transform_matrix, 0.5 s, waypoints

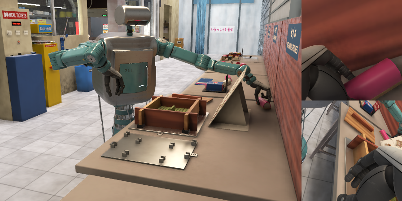R 493 -302 147, 0 0 -100, -19 98 0, 24, tips 15 27 124, 21 66 125, 4 66 125. L 687 581 22, 31 -16 -94, -61 -79 -7, 25, tips 14 -17 125, 15 -69 126, 6 -44 66. Base. Camera 1740 -884 456, -82 52 -25, 54 84 0
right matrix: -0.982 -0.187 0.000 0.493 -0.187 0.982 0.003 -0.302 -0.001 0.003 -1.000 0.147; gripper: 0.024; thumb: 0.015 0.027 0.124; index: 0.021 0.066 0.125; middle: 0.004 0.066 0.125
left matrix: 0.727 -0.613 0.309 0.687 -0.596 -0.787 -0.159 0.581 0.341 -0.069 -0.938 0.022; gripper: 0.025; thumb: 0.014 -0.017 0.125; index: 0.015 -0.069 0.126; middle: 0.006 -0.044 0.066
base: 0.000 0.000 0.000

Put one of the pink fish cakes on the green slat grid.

right matrix: -0.982 -0.187 0.001 0.492 -0.187 0.982 0.003 -0.303 -0.001 0.003 -1.000 0.147
left matrix: 0.726 -0.613 0.311 0.687 -0.595 -0.787 -0.160 0.581 0.343 -0.069 -0.937 0.029; gripper: 0.009; thumb: 0.015 -0.028 0.123; index: 0.016 -0.059 0.123; middle: 0.006 -0.045 0.064
